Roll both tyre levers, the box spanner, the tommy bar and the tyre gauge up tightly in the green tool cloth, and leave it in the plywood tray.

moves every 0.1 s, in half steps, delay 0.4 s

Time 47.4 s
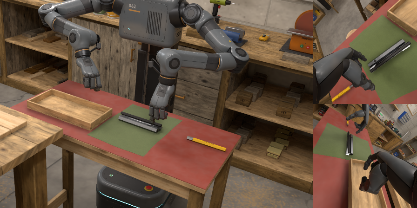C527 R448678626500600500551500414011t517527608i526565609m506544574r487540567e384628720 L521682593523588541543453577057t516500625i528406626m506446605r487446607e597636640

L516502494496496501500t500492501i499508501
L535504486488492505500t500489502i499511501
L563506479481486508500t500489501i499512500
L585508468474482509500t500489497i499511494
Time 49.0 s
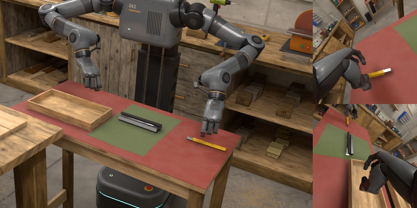C527 R448678626500600500551500414011t517527608i526565609m506544574r487540567e384628720 L567692573500600501518499598018t518478607i526431609m506456575r487460567e620630672

Lt500498500i500501500
Lt500496499i500503499m500500498r500500498
L500502500t499499500i500499500m500500501r500500501
L503516503i500498501m500500501r500500501
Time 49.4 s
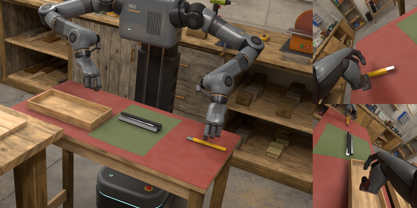C527 R448678626500600500551500414011t517527608i526565609m506544574r487540567e384628720 L568694573500600500517500598018t518478607i526432609m506456575r487460567e620630672

L504530505498500501500t500501501
L505538503
L503538503
L501532502
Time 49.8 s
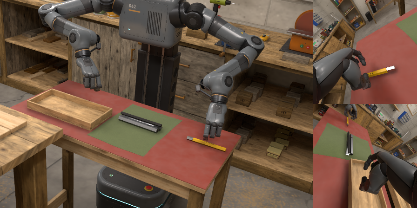C527 R448678626500600500551500414011t517527608i526565609m506544574r487540567e384628720 L568694572500600500517499598013t518475607i526435608m506456573r487460565e620630672

L498524501
L500514500
hold
hold
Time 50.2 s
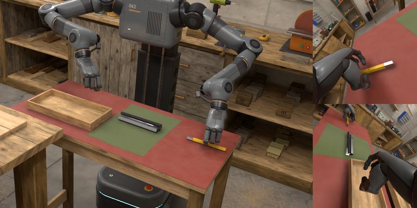C527 R448678626500600500551500414011t517527608i526565609m506544574r487540567e384628720 L569702573500600500518500598015t517475608i526432609m506457575r487460567e619635673

hold
Lt500495500i500505500
hold
Li500505500
